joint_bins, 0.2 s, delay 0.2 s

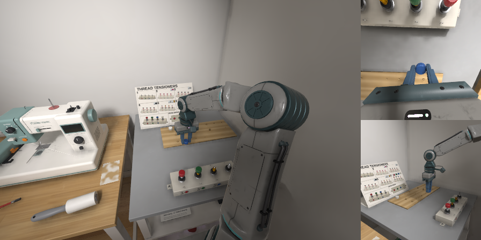R joints 49 26 58 106 -25 61 13, 520 -32 126, 1 0 -100, -10 100 0, 27. Torso joints 444. Base. Camera 9 128 633, 79 -20 -57, -25 -97 0

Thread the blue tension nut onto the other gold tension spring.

162 103 136 149 152 119 108 0 129 128 128 128
